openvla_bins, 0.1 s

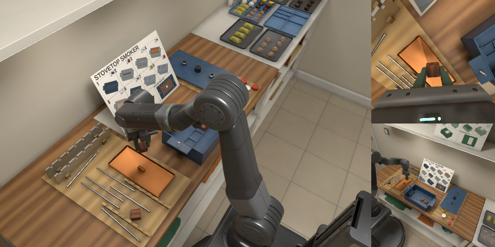R -164 83 1138, -7 66 75, 91 -25 32, 33. Base. Camera 1036, 7 -66 -75

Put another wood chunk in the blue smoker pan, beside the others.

141 120 135 127 137 139 0 128 128 128
